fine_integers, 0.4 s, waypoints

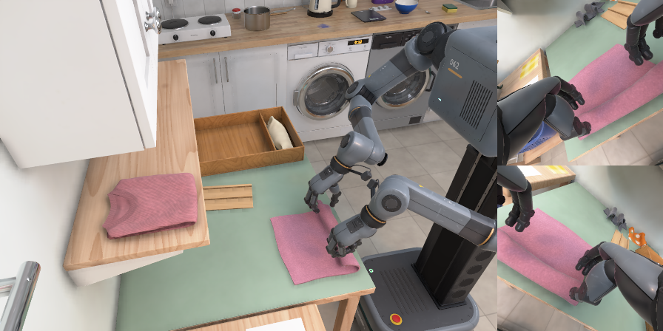R 475 -3 885, -12 3 -99, 99 1 -12, 36, tips 16 21 124, 26 73 125, 6 73 125, -13 40 66. L 470 162 884, -12 -4 -99, -99 -2 12, 37, tips 17 -20 123, 26 -73 124, 6 -73 124, -13 -40 66. Base. Camera 803 715 1699, -10 -76 -64, -98 17 -5
47493,-349,88473,-21386,-21503,915,3628,1634,2059,12353,2594,7339,12460,560,7334,12470,-1310,4009,6646,47021,16204,88420,21665,-21104,-838,3653,1683,-2039,12322,2595,-7338,12435,560,-7346,12450,-1309,-4004,6636,0,0,0

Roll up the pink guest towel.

46041,-314,88327,-22499,-22706,-1856,4089,1729,1756,12352,2586,7448,12458,560,7442,12468,-1351,4039,6571,45590,16242,88242,22792,-22327,1942,4126,1679,-1731,12322,2595,-7538,12435,560,-7467,12378,-1329,-4002,6646,34,0,1
